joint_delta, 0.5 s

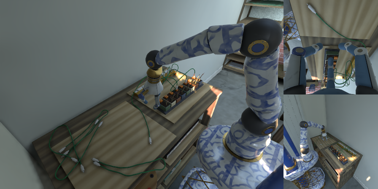R joints -49 18 -34 105 6 57 40, 476 137 1014, 9 -6 -99, 89 -43 10, 49, tips 0 -33 146, 28 16 147, -28 16 147. Torso joints 520. Base. Camera 99 584 1537, 55 -55 -63, -72 -69 -3

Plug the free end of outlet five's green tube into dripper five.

R383582498599567354724501t500500500i500500500m500500500 B500500500
